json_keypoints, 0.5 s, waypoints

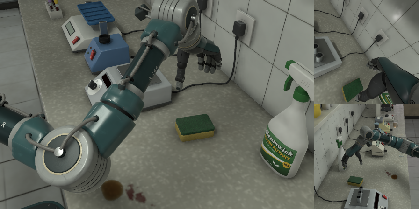R 594 -241 173, 0 0 -100, 89 46 0, 90, tips 15 -5 124, 21 99 125, 4 100 125, -12 100 122, -28 100 105. Camera 250 -807 605, 31 71 -63, 92 -40 1
{"arm": {"points": [594.4, -240.7, 292.5, 545.7, -266.1, 172.6, 643.2, -215.9, 172.5], "thumb": [15.1, -5.1, 124.4], "index": [21.1, 99.0, 125.0], "middle": [4.0, 100.0, 125.3], "ring": [-12.5, 100.4, 121.7], "little": [-28.2, 100.0, 104.6]}}

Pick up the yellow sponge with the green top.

{"arm": {"points": [595.6, -266.4, 246.3, 567.0, -312.7, 126.1, 627.2, -220.5, 126.6], "thumb": [15.1, -5.2, 124.5], "index": [21.0, 99.5, 124.6], "middle": [4.0, 100.3, 125.3], "ring": [-12.5, 100.2, 121.7]}}
